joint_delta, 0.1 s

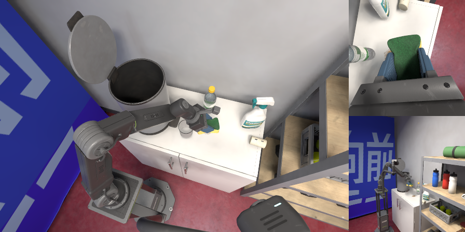R joints 26 19 115 -60 34 -91, 386 -310 230, 15 -61 -78, -93 -36 10, 45. Camera 43 -334 973, 41 21 -89, 32 -94 -8

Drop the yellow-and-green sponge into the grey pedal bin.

R463427495598532385498
